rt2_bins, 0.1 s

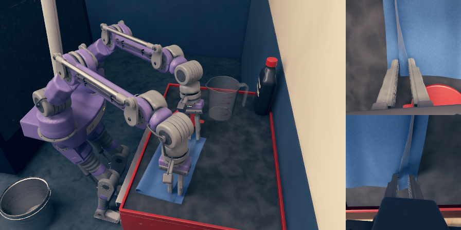R 531 -500 23, 0 0 -100, 99 -11 0, 18. L 554 -262 25, 14 -19 -97, -98 9 -16, 18. Camera 626 -988 712, -16 76 -63, 98 20 -1

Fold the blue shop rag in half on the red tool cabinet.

0 136 126 129 128 126 128 197 136 127 129 127 120 128 197
